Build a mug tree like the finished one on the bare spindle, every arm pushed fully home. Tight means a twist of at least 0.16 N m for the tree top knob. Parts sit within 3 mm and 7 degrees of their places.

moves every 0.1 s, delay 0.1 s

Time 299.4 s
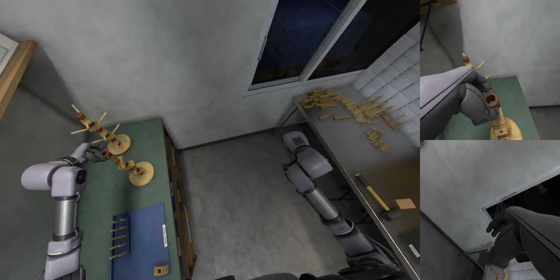C564 R595654321534590527472482594043t515518624i523576625m505576625r489540566l473538559e622632214 L384649304530593522556501417026t516475624i522434625m505434625r488457556l472460551e400634197

L500514500
L500512500
L500507500
hold
hold
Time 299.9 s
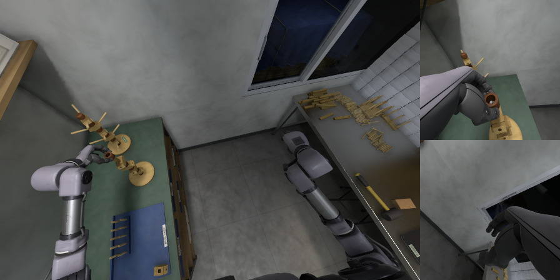C564 R595654321534590527472482594043t515518624i523576625m505576625r489540566l473538559e622632214 L384654304530593522556501417026t516475624i522434625m505434625r488457556l472460551e403636197

hold
L500511500
L500522500
L501529500499500500500
L500527500
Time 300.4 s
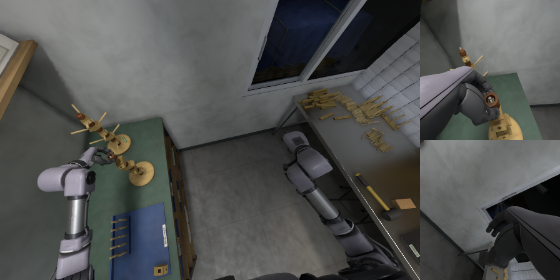C564 R595654321534590527472483594043t515518624i523576625m505576625r489540566l473538559e622632214 L384660304530593521556501417026t516475624i522434625m505434625r488457556l472460551e405637196

L500524500
L500518500t501488497i500505499m500507497
L500509500t500496499i500502499m500502499
Lt500501500i500499500m500499500
hold
